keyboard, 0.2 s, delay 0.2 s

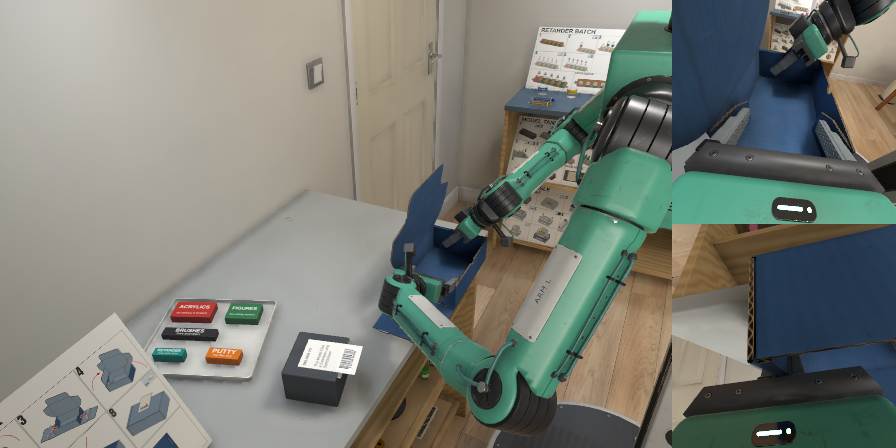R 251 797 1197, -55 76 34, -52 1 -85, 9. L 178 782 1022, 48 38 79, 85 1 -53, 99. Base. Camera 1649, -4 52 86, 100 7 0

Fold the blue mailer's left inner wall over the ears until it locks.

R> x9 L> z11
